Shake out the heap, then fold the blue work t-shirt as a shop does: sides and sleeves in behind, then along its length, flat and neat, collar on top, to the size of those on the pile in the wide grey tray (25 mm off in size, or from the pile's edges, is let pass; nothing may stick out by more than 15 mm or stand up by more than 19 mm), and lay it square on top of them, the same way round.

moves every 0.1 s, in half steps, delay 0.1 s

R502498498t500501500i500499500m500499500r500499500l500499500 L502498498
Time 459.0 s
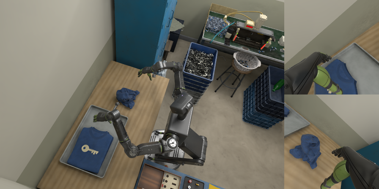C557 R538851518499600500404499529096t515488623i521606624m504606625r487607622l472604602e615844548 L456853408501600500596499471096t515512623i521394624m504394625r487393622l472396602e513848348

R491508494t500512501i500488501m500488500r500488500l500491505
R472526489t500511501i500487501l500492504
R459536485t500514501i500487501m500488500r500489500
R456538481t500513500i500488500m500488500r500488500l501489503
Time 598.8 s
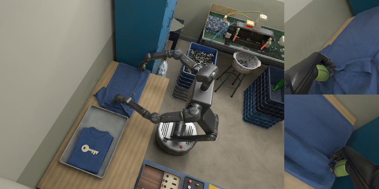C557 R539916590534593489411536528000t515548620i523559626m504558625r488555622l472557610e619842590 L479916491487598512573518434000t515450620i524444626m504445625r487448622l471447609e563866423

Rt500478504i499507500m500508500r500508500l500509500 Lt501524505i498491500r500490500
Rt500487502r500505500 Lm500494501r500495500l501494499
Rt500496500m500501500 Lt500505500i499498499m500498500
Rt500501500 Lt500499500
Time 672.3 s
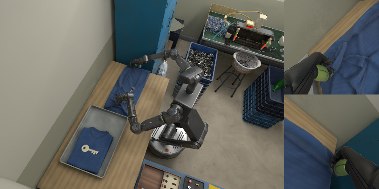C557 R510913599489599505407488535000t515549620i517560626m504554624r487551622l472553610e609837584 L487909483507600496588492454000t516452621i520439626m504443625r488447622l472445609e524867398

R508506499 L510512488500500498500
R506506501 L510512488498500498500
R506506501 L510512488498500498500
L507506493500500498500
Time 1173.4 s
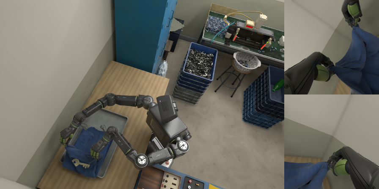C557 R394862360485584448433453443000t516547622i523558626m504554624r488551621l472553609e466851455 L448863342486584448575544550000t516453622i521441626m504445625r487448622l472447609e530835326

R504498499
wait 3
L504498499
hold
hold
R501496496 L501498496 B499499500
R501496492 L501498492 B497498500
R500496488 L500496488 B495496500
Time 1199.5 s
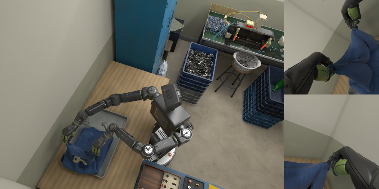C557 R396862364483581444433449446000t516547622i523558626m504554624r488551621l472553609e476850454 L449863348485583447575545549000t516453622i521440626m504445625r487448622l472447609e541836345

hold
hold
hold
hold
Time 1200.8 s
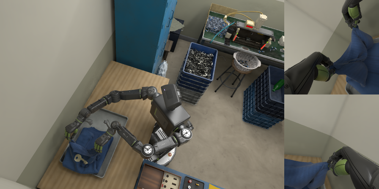C557 R400865372482581444433448447000t516547622i523558626m504554624r488551621l472553609e475856468 L454866355484582445574546548000t516453622i521440626m504445625r487448622l472447609e541838345

R519508527 L519508525498500502500
R517510525498498500500 L519510525498500502500
R514512524 L516512523498500500500
R512514524 L514514524498500500500
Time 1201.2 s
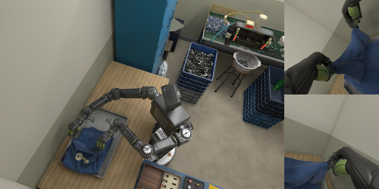C557 R403868378483580443434448446000t516547622i523558626m504554624r488551621l472553609e476859476 L457869361483581444574548547000t516453622i521441626m504445625r487448622l472447609e540840347

R512512524 L514514524498500500500
R512514524 L516514523498500500500
R514512524498500500500 L516514523498500500500e493502516
R514514524e507506529 L516514523498500500500
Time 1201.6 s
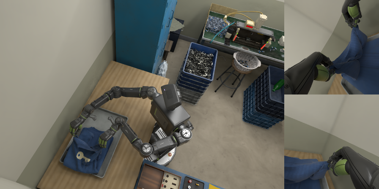C557 R404871384483580443434447447000t516547622i523558626m504554624r488551621l472553609e477861482 L460872366483580443574549547000t516453622i521441626m504445625r487448622l472447609e539842349

R512512522 L514512522498500500500
R508504513 L510506512
hold
hold
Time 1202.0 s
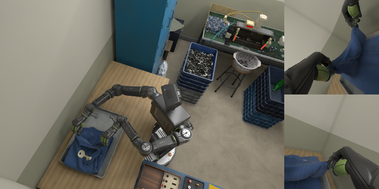C557 R406874388483580442434447447000t516547622i523558626m504554624r488551621l472553609e478861486 L461875370483579442574549546000t516453622i521441626m504445625r487448622l472447609e539842351

hold
hold
R504496501 L502496502
hold
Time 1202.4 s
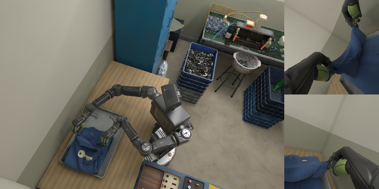C557 R406874387483580442434447447000t516547622i523558626m504554624r488551621l472553609e478861486 L461875370483580442574549546000t516453622i521441626m504445625r487448622l472447609e539842351

hold
hold
L504498499498500502500
hold
R504496497 L504498497500500500500
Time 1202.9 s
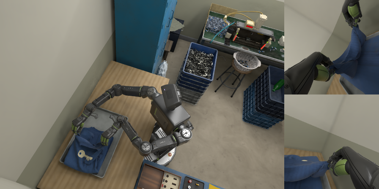C557 R406874387483580442434447447000t516547622i523558626m504554624r488551621l472553609e478861486 L461875370482579441573550546000t516453622i521441626m504445625r487448622l472447609e539842351

R503496493 L501498494 B498499500
R500498490 L498498490 B496497500
R500496488 L500496488 B494496500
R498496486 L498496486 B493495500
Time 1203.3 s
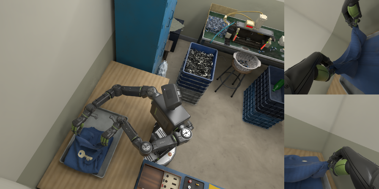C557 R406874387483580442434447447000t516547622i523558626m504554624r488551621l472553609e478861486 L461875369483579442574550546000t516453622i521441626m504445625r487448622l472447609e540842351

R494496481 L496496480 B491494500
R493498475 L493498475 B490492500
R493498475 L493498473 B489492500
R493496473 L493498473 B488492500
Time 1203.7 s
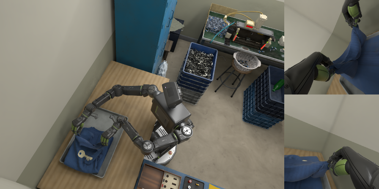C557 R406874387483580442434447447000t516547622i523558626m504554624r488551621l472553609e479861485 L461875369483579441574550546000t516453622i521441626m504445625r487448622l472447609e542843354

R493496471 L493498471 B488491500
R495496470 L492496469 B487490500
R493496473 L491496471 B487491500
R491496473498502502500 L493496473 B488492500
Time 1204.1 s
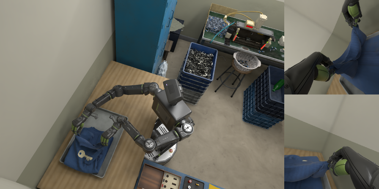C557 R406874387483580442434447447000t516547622i523558626m504554624r488551621l472553609e481861484 L461875370483579441574550546000t516453622i521441626m504445625r487448622l472447609e546843358

R493496473 L495498472 B489492500
R495498474 L495498472 B490492500
R496496478 L494498477 B490493500
R497496484 L495496485 B492494500
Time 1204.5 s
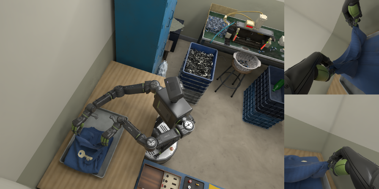C557 R406874387482579442434446448000t516547622i523558626m504554624r488551621l472553609e483860482 L461875369483579442574550546000t516453622i521441626m504445625r487448622l472447609e549843361

R499496486 L498496488 B494496500
R500498488 L500498490 B496497500
R501498492502500500500 L501500492 B497498500
L503498495
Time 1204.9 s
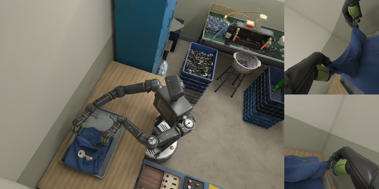C557 R406874387482579442434447447000t516547622i523558626m504554624r488551621l472553609e484859481 L461875370483579442574550546000t516453622i521441626m504445625r487448622l472447609e550843363

hold
hold
hold
hold
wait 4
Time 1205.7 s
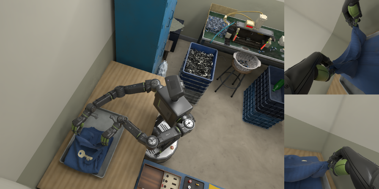C557 R406874387482580442434447447000t516547622i523558626m504554624r488551621l472553609e484859481 L462875370483579441574550546000t516453622i521441626m504445625r487448622l472447609e550843363

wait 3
R508504509 L508506509
R511512518498500500500 L511514518498500500500
R513516526 L512518524
R513516526498500500500 L510516525498500502500
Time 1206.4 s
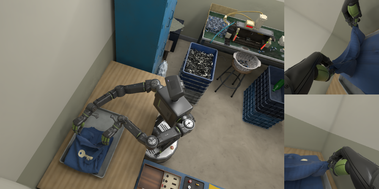C557 R407877391482579441434446448000t516547622i523558626m504554624r488551621l472553609e484861486 L463878373483579441574550545000t516453622i521441626m504445625r487448622l472447609e550845364

R512516522498500502500 L512516522498500502500
R514516520496498503500 L512516522498500500500e496520513
R514516522 L512516522498500500500e497532515
R512516524498500500500 L512518522498500502500
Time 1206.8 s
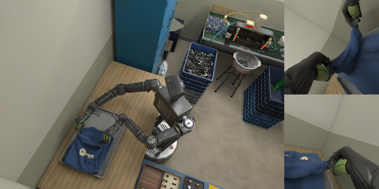C557 R409881396482578440435445448000t516547622i523558626m504554624r488551621l472553609e485865492 L465882378482578440573552545000t516453622i521441626m504445625r487448622l472447609e549849366

R510516523498500500500 L512518520496500503500
R510518521496500501500 L509518519
R511518518 L509518519496500501500e497522517
R511520518498500500500 L509520519e499534518
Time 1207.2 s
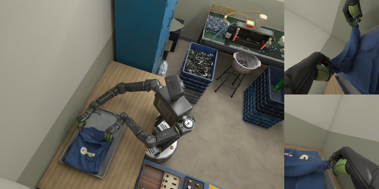C557 R410886400481576438435443450000t516547622i523558626m504554624r488551621l472553609e487869497 L466886382481576438573553543000t516453622i521441626m504445625r487448622l472447609e549853369

R509518519496500501500 L509520519496500501500
R509518519496500503500 L511520518
R511520518 L511518518496500503500
R509516519498500500500 L509518519e499524518
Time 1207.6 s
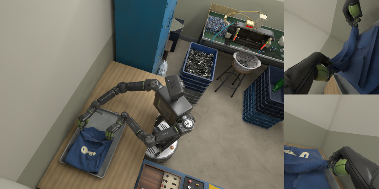C557 R411890404480575437435442451000t516547622i523558626m504554624r488551621l472553609e489872502 L468891387481574436572555542000t516453622i521441626m504445625r487448622l472447609e548858372

R508508511498500500500 L506510511
hold
R504496499
hold
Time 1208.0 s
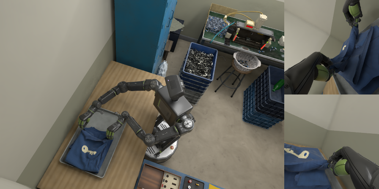C557 R412892406480574436435441452000t516547622i523558626m504554624r488551621l472553609e489873503 L468892388480574436572555542000t516453622i521441626m504445625r487448622l472447609e549861373

hold
hold
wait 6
R506496497509500496500 L504496499509500496500
R505496495519500493500 L504496497519500493500
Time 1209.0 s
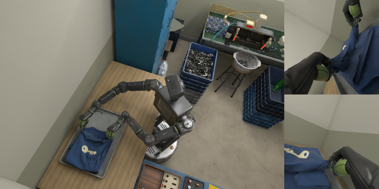C557 R412892406481576438435443450000t516547622i523558626m504554624r488551621l472553609e489872503 L468892388481576438573553543000t516453622i521441626m504445625r487448622l472447609e549861373

R504494497521500492500 L503496495523500492500
R502496498523500492500 L505498495523500494500
R502496498523500492500 L506498497523500494500
R504496497523500492500 L504498497523500492500e502488487
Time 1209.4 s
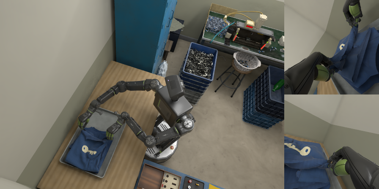C557 R412892406486586452432456441000t516547622i523558626m504554624r488551621l472553609e486866500 L469893388486586452575541551000t516453622i521440626m504445625r487448622l472447609e550861370

R504496497523500494500 L504498497523500492500e499476486
R504496497523502494500 L504496497523500492500e499476486
R504496497523502492500 L504496497523500492500e503478483
R503498495525500491500 L504496497523500492500e503476483
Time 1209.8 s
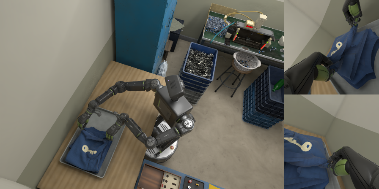C557 R412893406491594467429471436000t516547622i523558626m504554624r488551621l472553609e484861494 L469893388491594467577527557000t516453622i521440626m504445625r487448622l472447609e550856366

R502496498523500492500 L503498495523500492500e503472483
R503498495523500492500 L503498495523500492500e501472486
R503498495523500492500 L504498497523500492500e505480485
R504498497521500494500 L506498497521500492500
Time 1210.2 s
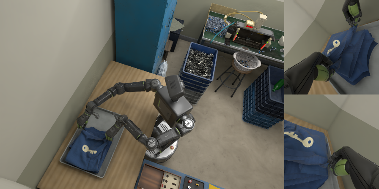C557 R412893406497599484428487432000t515547622i523558626m504554625r488551621l472553609e483855485 L470894388498599484579512561000t516453622i521440626m504445625r487448622l472447609e551851362

R502496500513500496500 L504496497513500496500
R502498500506500499500
hold
R504496501
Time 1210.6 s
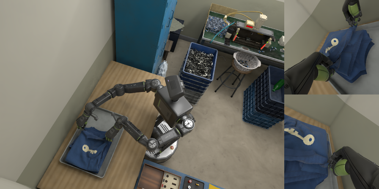C557 R412893406499600491428493431000t515547622i523558626m504554625r488551621l472553609e483853482 L470893388500599490579506561000t516453622i521440626m504445625r487448622l472447609e552851361

L504498499
hold
hold
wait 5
R503482495494500501500 L503482495494500503500
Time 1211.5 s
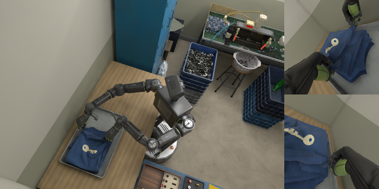C557 R412893406499600490428493431000t515547622i523558626m504554625r488551621l472553609e483853482 L470893388500599490579507561000t516453622i521440626m504445625r487448622l472447609e552851361

R502468489487500504500 L502468489487500504500
R502462487485500507500 L502462487485500505500
R502464489485500507500 L502464487485500507500
R500462490485500505500 L502462487485500507500e500472498
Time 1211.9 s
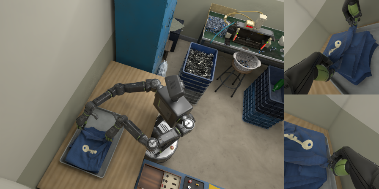C557 R412887403496598482428484432000t515547622i523558626m504554625r488551621l472553609e483854485 L469888386497598481579514560000t516453622i521440626m504445625r487448622l472447609e551847361

R500462488485500505500 L502462487485500505500
R501462486485500505500 L501462486485500505500
R502464487485500505500 L502464487485500505500
R499466486487500504500e500494498 L499464484487500506500
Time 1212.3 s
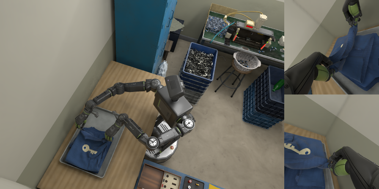C557 R411880400493595470429474434000t515547622i523558626m504554625r488551621l472553609e482854486 L469880382493595470578525558000t516453622i521440626m504445625r487448622l472447609e551841361

R499466482489500506500e499488494 L499466482489500506500
R498466480489500506500e498492486 L498468480491500504500
R500468480489500504500 L498468480491500504500
R499468482489500504500 L498466480489500504500
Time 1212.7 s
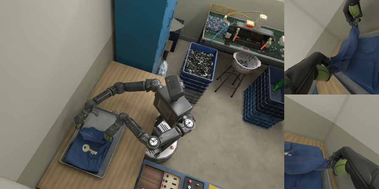C557 R410873396489592462430466437000t515547622i523558626m504554625r488551621l472553609e482852485 L468873378490592462577532555000t516453622i521440626m504445625r487448622l472447609e552838360

R499468482491500504500 L499468482489500504500
R499468482491500504500 L499468482491500504500
R498466480489500504500 L498468480491500504500
R498468480489500504500 L498468480489500504500
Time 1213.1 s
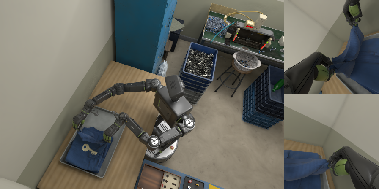C557 R409866392487588455431459440000t515547622i523558626m504554625r488551621l472553609e482851482 L467866374487588455576538553000t516453622i521440626m504445625r487448622l472447609e552834359

R501470482491500506500 L499470482491500504500
R502482489494500503500 L500480488494500503500
hold
hold
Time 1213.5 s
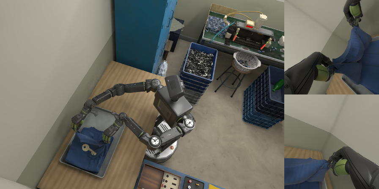C557 R408862389485585450432455442000t515547622i523558626m504554625r488551621l472553609e482850481 L466861371485585450575543550000t516453622i521440626m504445625r487448622l472447609e553833359

hold
hold
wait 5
R513500502502500500500 L503502506502500500500
R519504505 L502506512
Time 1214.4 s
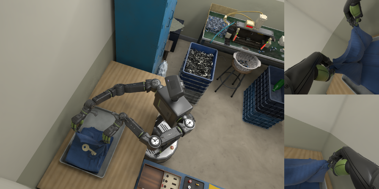C557 R409862389486586450432455442000t515547622i523558626m504554625r488551621l472553609e482851481 L466862371485585450575542550000t516453622i521440626m504445625r487448622l472447609e553833359

R524508508504500499500 L502510514502498500500
R524510508504500499500 L502510514504498499500
R523508506504500499500 L502510514504500499500
R521508504504500499500 L502510514504500499500
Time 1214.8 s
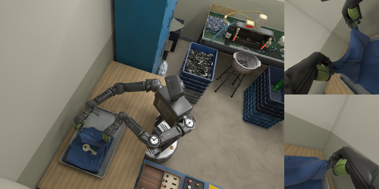C557 R413865391486587452432457441000t515547622i523558626m504554625r488551621l472553609e482852486 L466865374486587452575541552000t516453622i521440626m504445625r487448622l472447609e551835361

R518514507504500499500 L504516513504500499500
R513520514504500499500 L507522515504500499500e497504507
R509524517506500497500e501504514 L509524517506500497500e497508505
R509524517506500497500 L509522517506500497500e495516507
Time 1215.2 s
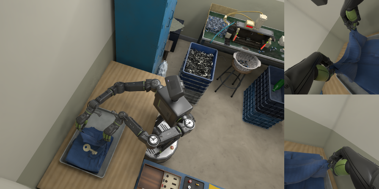C557 R415870393487589456431460440000t515547622i523558626m504554625r488551621l472553609e482854489 L466870378488588455576538553000t516453622i521440626m504445625r487448622l472447609e551836363

R509522517506500499500 L507524515506500499500e495518507
R511526514506500499500 L507526515506500499500e499514504
R509526515506500499500 L509526517
R509522517506500497500 L509522517504500499500
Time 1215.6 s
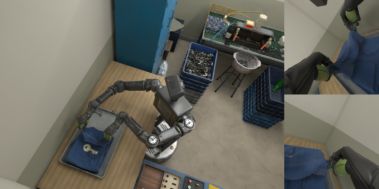C557 R416876397488591459431463438000t515547622i523558626m504554625r488551621l472553609e483856493 L467876381489590458576535555000t516453622i521440626m504445625r487448622l472447609e550839363

R511522516506500497500 L509524517506500499500
R509524515506500499500 L509526515508500497500
R504522513506500499500 L506524513508500497500
R502520512508500497500 L506520511508500499500
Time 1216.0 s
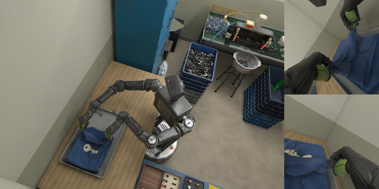C557 R417881400489592463430467437000t515547622i523558626m504554625r488551621l472553609e483858495 L468881385490592463577531556000t516453622i521440626m504445625r487448622l472447609e549843364

R502520512509500496500 L506520509508500499500
R504518509509500496500 L507520507509500496500
R502518510508500497500 L507518507509500496500
R500518510508500499500 L506520509508500497500
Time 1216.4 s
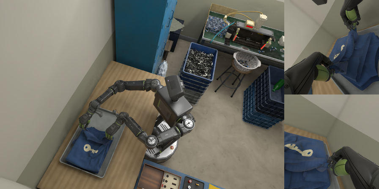C557 R417886403492595469429473435000t515547622i523558626m504554625r488551621l472553609e483858495 L469886387492595469577525558000t516453622i521440626m504445625r487448622l472447609e550846364

R500520512510500498500 L506520509508500499500
R502520512509500496500 L506518509510500498500
R498516511509500496500 L505516507509500496500
R494514509510500498500 L505514505509500496500
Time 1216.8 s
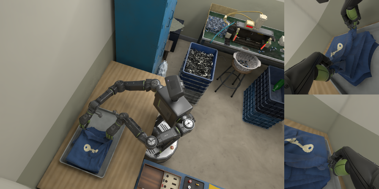C557 R417890406494597475429478433000t515547622i523558626m504554625r488551621l472553609e483858495 L470890390494596474578521559000t516453622i521440626m504445625r487448622l472447609e550848364

R491510508508500499500 L505512505510500498500
R491510508508500497500 L505514503508500499500
R493512507509500496500 L505514505508500497500
R494512509510500498500 L505512503508500497500
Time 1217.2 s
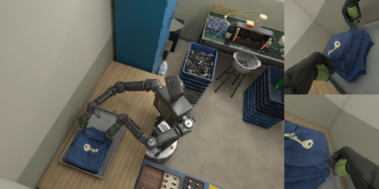C557 R414894408496598482428485432000t515547622i523558626m504554625r488551621l472553609e483857491 L470894391497598481578514561000t516453622i521440626m504445625r487448622l472447609e550851364

L505504503506500499500
hold
hold
R502498502
hold
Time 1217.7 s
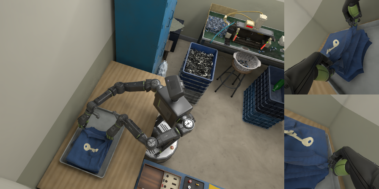C557 R413895409497599484428487432000t515547622i523558626m504554625r488551621l472553609e483857490 L471895392497599484578512561000t516453622i521440626m504445625r487448622l472447609e551852364

hold
hold
R504496499
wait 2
L502498500
R502498500 L502500500
R500504500498500500500 L500506500498500500500e497498507
R500512500494500501500 L496512503494498503500e494498513
R498516500492500503500 L494514503492498503500
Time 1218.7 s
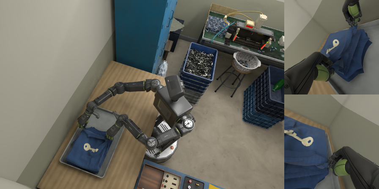C557 R413896409496599483428486432000t515547622i523558626m504554625r488551621l472553609e483858490 L470896392497598483578513561000t516453622i521440626m504445625r487448622l472447609e550852365

R498516502492498503500 L496516503492498503500
R498516500494498503500 L496516503494496503500
R498516500494500503500 L496516501494496503500
R500516500492500503500 L494516501494498503500
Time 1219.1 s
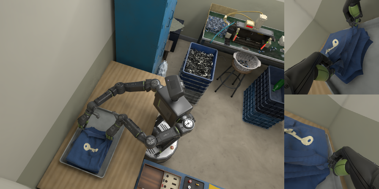C557 R411900409495597478429481432000t515547622i523558626m504554625r488551621l472553609e484861491 L469900392495597477576518562000t516453622i521440626m504445625r487448622l472447609e549854368

R500514502494498503500 L494516503494498503500
R500506500496498501500 L498508502496498503500
R502502500498500500500
L504498497
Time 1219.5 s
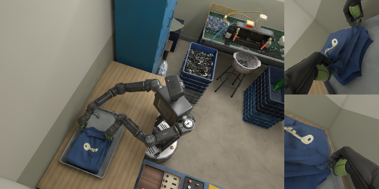C557 R411903409494596474430477432000t515547622i523558626m504554625r488551621l472553609e485863492 L467903393494596474575521563000t516453622i521440626m504445625r487448622l472447609e548855370

hold
hold
R504496499t503520489i496483493m500494497 Lt503479489i499518493m500507497r500499500l500499500
R506494501t501508496i497489496m500497498r500503500l500503500 L504496501t501492496i499511496m500503498r500497500l500497500
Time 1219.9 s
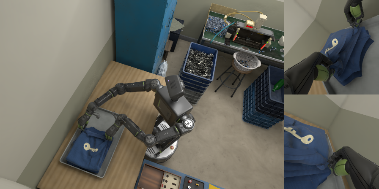C557 R411903409494596474430477432000t515547622i523558626m504554625r488551621l472553609e485863492 L467903392494596474575522563000t516453622i521441626m504445625r487448622l472446609e548855370

R506492501t500490502i498500499m500505500r500508500l500507500 L505496503t499509502i499501499m500496500r500492500l499492500
R507494503t501488503m500504501l500506500 L505494503t499512503i499501500r500495500l500495500
R505494503t501481503i500507499m500511501r500508500l500507500 L505494503t499519503i500495500m501490501r500492500l500493500
R505494505t501488502i500506500m500505501 L505496505t500511501i500496500m500495500r500496500
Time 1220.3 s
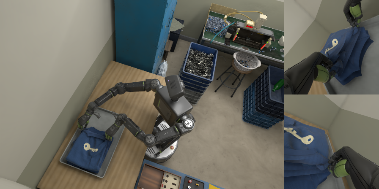C557 R411903409494596474430477432009t515536624i521559625m504559625r488559621l472560609e485863493 L468903393494596474575522563009t515465624i521440626m504441625r487441622l472440609e548855370

Rt500490500i500509500m500508500r500509500l500510500 L505496505t500510500i500492500m500492500r500491500l500492500
R505494503t500499500i500502501m500501500r500504500l500505500 L505496503t500501500i500497500m500498500r500496500l501496500
R505494503t500494500i500506501m500507500r500508500l501509500 L503494504t500506500i500493500m500493500r500492500l501492500
R505494505i500504500 L503494506t500504500
